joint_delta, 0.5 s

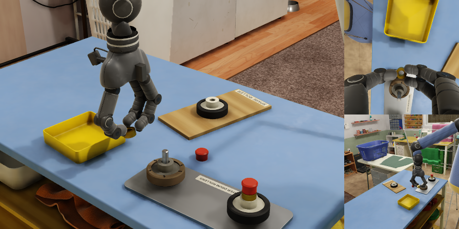R joints 65 45 -95 107 -73 -24 139, 618 -230 90, 0 0 -100, 98 18 0, 15, tips 0 -22 159, 15 15 159, -15 17 160. Torso joints 931. Base. Camera 21 -1044 654, 58 67 -47, 75 -67 -2

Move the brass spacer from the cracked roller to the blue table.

R463477483448552478460485t500503498i500498499m500496498 B500500500
